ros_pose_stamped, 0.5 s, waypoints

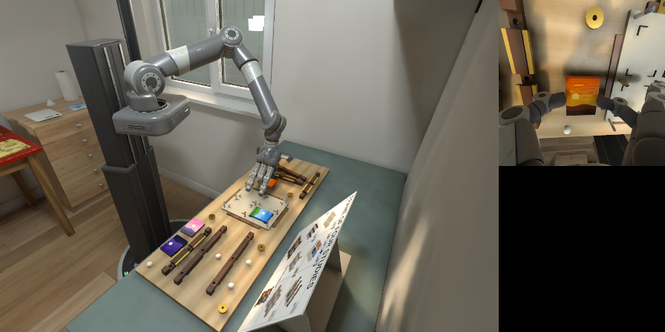R 534 59 47, -3 -10 -99, -35 -93 10, 49, tips 0 -38 161, 30 120 162, 0 34 160, -30 120 162. Base. Camera 622 -885 729, -15 83 -54, 98 19 1
pose: {position: {x: 0.5339, y: 0.0595, z: 0.0471}, orientation: {x: 0.983, y: -0.177, z: -0.008, w: 0.051}}
gripper: {position: 0.0488}
thumb: {thumb_x: 0.0000, thumb_y: -0.0381, thumb_z: 0.1606}
index: {index_x: 0.0303, index_y: 0.1196, index_z: 0.1615}
middle: {middle_x: 0.0000, middle_y: 0.0340, middle_z: 0.1603}
ring: {ring_x: -0.0303, ring_y: 0.1196, ring_z: 0.1616}
base: {forward: 0.0000, left: 0.0000, turn_left: 0.000}

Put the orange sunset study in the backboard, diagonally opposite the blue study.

pose: {position: {x: 0.5138, y: 0.0273, z: 0.0937}, orientation: {x: 0.982, y: -0.183, z: -0.007, w: 0.044}}
gripper: {position: 0.0337}
thumb: {thumb_x: 0.0000, thumb_y: -0.0369, thumb_z: 0.1608}
index: {index_x: 0.0303, index_y: 0.1246, index_z: 0.1565}
middle: {middle_x: 0.0000, middle_y: 0.0314, middle_z: 0.1598}
ring: {ring_x: -0.0303, ring_y: 0.1271, ring_z: 0.1544}
